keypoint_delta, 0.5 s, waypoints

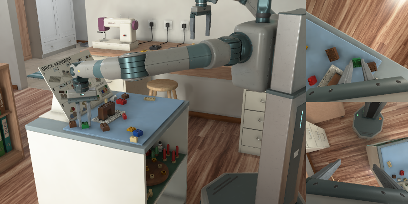R 269 355 1970, 0 100 0, -72 0 -70, 128. L -328 658 1431, 0 100 0, -97 0 -24, 30. Camera 685, -1 36 93, 100 2 0

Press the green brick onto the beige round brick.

R500500500500500500499500500 L506452511529500507473500492
